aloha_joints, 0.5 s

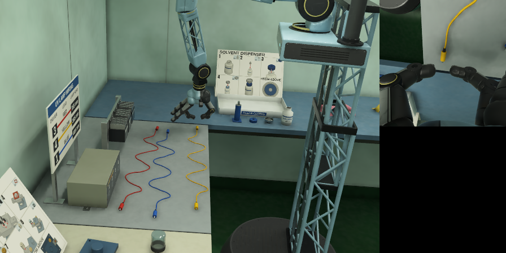R joints -1 77 -20 115 -39 -14 23, 501 -210 67, -1 -19 -98, 98 20 -5, 26, tips 0 -26 158, 30 125 157, 0 23 160, -30 125 157. Torso joints 859. Camera 289 1747 898, 12 -91 -41, -99 -15 6
[-0.025, 1.343, -0.357, 2.001, -0.677, -0.245, 0.397, 0.17, 0.000, -0.026, 0.158, 0.030, 0.125, 0.157, 0.000, 0.023, 0.160, -0.030, 0.125, 0.157, 0.859]

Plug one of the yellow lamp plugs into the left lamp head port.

[0.007, 1.366, -0.342, 1.986, -0.638, -0.284, 0.426, 0.17, 0.000, -0.025, 0.158, 0.030, 0.125, 0.156, 0.000, 0.024, 0.160, -0.030, 0.125, 0.156, 0.858]
